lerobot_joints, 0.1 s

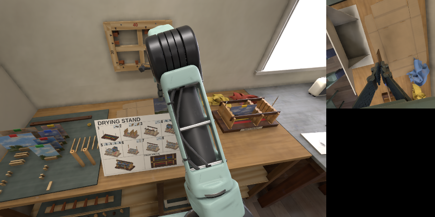R joints -18 39 -21 72 11 72 87, 614 45 280, 0 -4 -100, 100 1 0, 3. Torso joints 453. Base. Camera 3 122 746, 74 -11 -67, -15 -99 0
{"j1.pos": -17.9, "j2.pos": 38.7, "j3.pos": -20.8, "j4.pos": 72.0, "j5.pos": 11.4, "j6.pos": 71.5, "j7.pos": 87.4, "grip.pos": 2, "t1.pos": 452.6, "forward.pos": 0.0, "left.pos": 0.0, "turn_left.pos": 0.0}

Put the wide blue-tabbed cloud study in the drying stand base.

{"j1.pos": -18.0, "j2.pos": 38.7, "j3.pos": -20.8, "j4.pos": 72.0, "j5.pos": 11.3, "j6.pos": 71.5, "j7.pos": 87.5, "grip.pos": 0, "t1.pos": 452.6, "forward.pos": 0.0, "left.pos": -33.2, "turn_left.pos": 0.0}
